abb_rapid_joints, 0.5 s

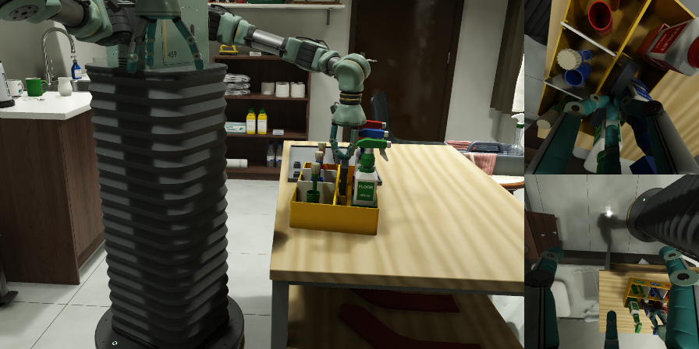R joints 112 71 -82 125 -120 140 95, 339 -345 437, 0 0 -100, 0 100 0, 142, tips 0 -82 147, 71 41 147, -71 41 147. L joints 73 21 -80 70 -140 107 93, 589 135 161, 0 0 -100, 18 98 0, 3, tips 0 13 147, 10 -6 147, -4 -2 147. Torso joints 491. Base. Camera 1038 -1097 525, -48 82 -31, 86 51 1
T_ROB_R: MoveAbsJ [111.7,70.8,-81.6,125.4,-120.3,139.6,95.3], vmax, fine, tool0;
T_ROB_R: g_MoveTo 142.1;
T_ROB_R: Set_thumb [0.0,-81.8,146.7];
T_ROB_R: Set_index [70.7,40.8,146.7];
T_ROB_R: Set_middle [-70.7,40.8,146.7];
T_ROB_L: MoveAbsJ [72.9,21.2,-79.8,70.1,-140.4,106.9,93.3], vmax, fine, tool0;
T_ROB_L: g_MoveTo 2.9;
T_ROB_L: Set_thumb [0.0,12.6,146.8];
T_ROB_L: Set_index [9.5,-5.7,147.2];
T_ROB_L: Set_middle [-4.2,-1.8,146.6];
Set_torso [491.3];
Set_base [0.0,0.0,0.0];

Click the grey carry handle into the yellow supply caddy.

T_ROB_R: MoveAbsJ [111.4,70.3,-81.9,124.6,-120.5,139.4,95.1], vmax, fine, tool0;
T_ROB_L: MoveAbsJ [71.1,20.2,-79.7,67.3,-140.6,104.6,92.6], vmax, fine, tool0;
T_ROB_L: g_MoveTo 0.3;
T_ROB_L: Set_thumb [0.0,3.8,144.7];
T_ROB_L: Set_index [0.3,0.3,143.7];
T_ROB_L: Set_middle [1.9,1.3,143.2];
